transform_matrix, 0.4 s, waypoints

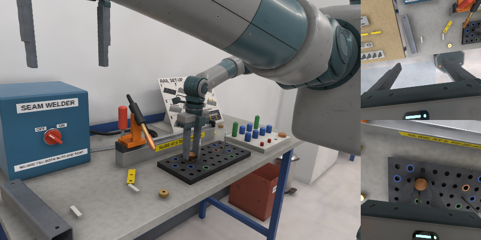R 493 44 45, 0 0 -100, -1 -100 0, 39. L 419 510 399, 0 0 -100, 0 -100 0, 128. Base. Camera -98 726 444, 67 -69 -28, -71 -71 6
right matrix: 1.000 -0.007 -0.001 0.493 -0.007 -1.000 -0.005 0.044 -0.001 0.005 -1.000 0.045; gripper: 0.039
left matrix: 1.000 0.001 -0.002 0.419 0.001 -1.000 -0.001 0.510 -0.002 0.001 -1.000 0.399; gripper: 0.128
base: 0.000 0.000 0.000

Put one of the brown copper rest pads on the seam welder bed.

right matrix: 1.000 0.000 -0.002 0.493 0.000 -1.000 -0.001 0.044 -0.002 0.001 -1.000 0.035; gripper: 0.029
left matrix: 1.000 0.001 -0.001 0.419 0.001 -1.000 0.000 0.509 -0.001 0.000 -1.000 0.399
base: 0.000 -0.001 0.001
